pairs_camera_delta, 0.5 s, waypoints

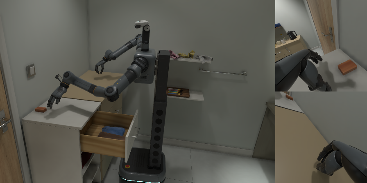R -396 -199 2262, -5 93 37, -97 5 -25, 8, tips 17 35 123, 25 59 124, 6 59 124, -14 59 120. L -608 84 1569, -38 82 42, 19 -38 91, 84, tips 17 3 124, 28 -96 125, 6 -99 125, -13 -40 67. Base. Camera 1735, 5 -92 -38

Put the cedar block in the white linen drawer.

R: position x=+0 y=+0 z=+0 grip=+1 thumb thumb_x=+0 thumb_y=+0 thumb_z=+0 index index_x=+0 index_y=+0 index_z=+0 middle middle_x=+0 middle_y=+0 middle_z=+0 ring ring_x=+0 ring_y=+0 ring_z=+0 | L: position x=-66 y=+8 z=+16 rotation rx=-0.6 ry=-0.1 rz=+0.3 grip=-8 thumb thumb_x=+0 thumb_y=-6 thumb_z=+0 index index_x=+0 index_y=+2 index_z=+0 middle middle_x=+0 middle_y=+5 middle_z=+0 ring ring_x=+0 ring_y=+0 ring_z=+0 | base forward=+0 left=+0 turn_left=+0.0
